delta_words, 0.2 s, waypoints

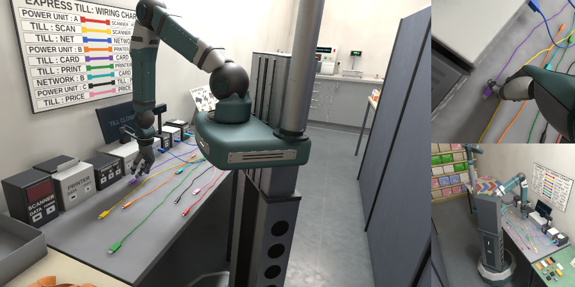R -280 511 930, -29 80 -53, 39 60 70, 0, tips 53 55 112, 21 45 120, 5 37 70. Base. Camera 1343, 2 36 93, 100 -5 0

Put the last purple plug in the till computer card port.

R left 5 down 16 near 5 ccw 2t499500500i500501500m500501500 B500500500
